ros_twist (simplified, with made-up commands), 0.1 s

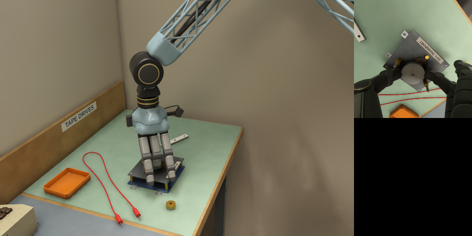R 729 0 57, -1 0 -100, -60 80 1, 50, tips 0 -38 166, 30 106 170, 0 35 169, -30 107 170. Camera 361 792 610, 31 -85 -43, -94 -33 -2

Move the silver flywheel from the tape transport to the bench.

twist: {linear: {x: 0.002, y: -0.002, z: 0.010}, angular: {x: 0.00, y: 0.00, z: 0.00}}
gripper: {position: 0.036}
thumb: {thumb_x: 0.000, thumb_y: -0.018, thumb_z: 0.009}
index: {index_x: 0.000, index_y: -0.024, index_z: 0.009}
middle: {middle_x: 0.000, middle_y: 0.000, middle_z: 0.000}
ring: {ring_x: 0.000, ring_y: -0.019, ring_z: 0.009}
